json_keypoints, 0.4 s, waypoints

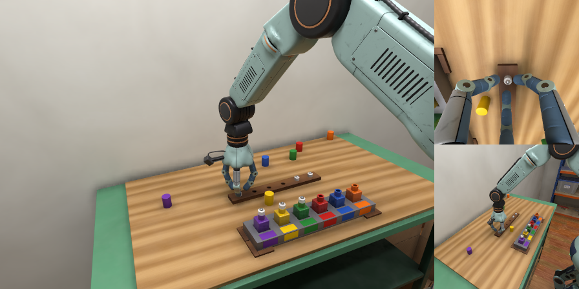R 539 134 903, 0 0 -100, 87 -49 0, 28, tips 0 -22 147, 19 11 147, -19 11 147. Base. Camera -115 401 1376, 87 -27 -42, -33 -94 -6
{"arm": {"points": [538.8, 134.0, 1023.4, 518.1, 146.1, 903.4, 560.1, 122.5, 903.5], "thumb": [0.0, -22.0, 146.7], "index": [19.2, 11.3, 146.8], "middle": [-19.0, 11.0, 146.5]}, "base": [0.0, 0.0, 0.000]}

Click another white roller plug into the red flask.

{"arm": {"points": [539.8, 133.7, 1009.4, 519.3, 145.8, 889.4, 561.1, 122.2, 889.5], "thumb": [0.0, -21.2, 146.5], "index": [19.1, 11.3, 146.8], "middle": [-19.0, 11.4, 146.5]}, "base": [0.0, 0.2, 0.000]}
